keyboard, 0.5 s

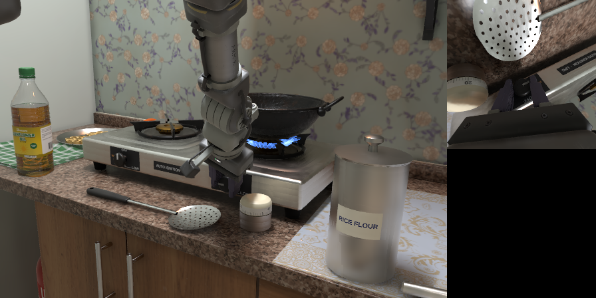R 10 299 815, 1 82 58, -80 -34 49, 36. Camera 1201, 0 26 96, 100 -2 0

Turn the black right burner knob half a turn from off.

> a1 f1 k11 l19 x34
